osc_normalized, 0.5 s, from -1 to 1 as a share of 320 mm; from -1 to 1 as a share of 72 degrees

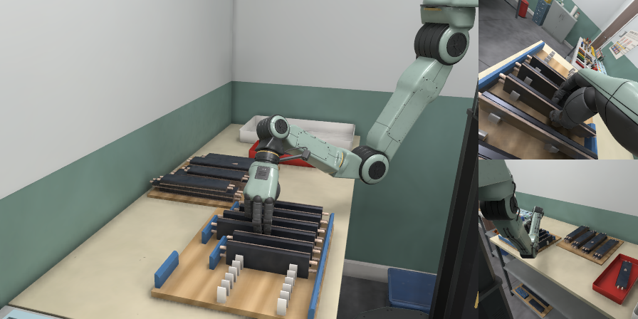R 527 383 895, 1 2 -100, 11 99 2, 14, tips 20 39 149, 31 71 150, 8 71 150, -13 52 67. Base. Camera 416 1432 1443, 16 -93 -33, -98 -18 2

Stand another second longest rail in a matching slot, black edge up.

[0.005, -0.006, 0.074, 0.000, 0.000, -0.007, 0.47, 0.000, -0.032, 0.000, 0.001, 0.031, -0.002, 0.000, 0.035, -0.002, 0.000, -0.005, 0.019, 0.000, 0.000, 0.000]
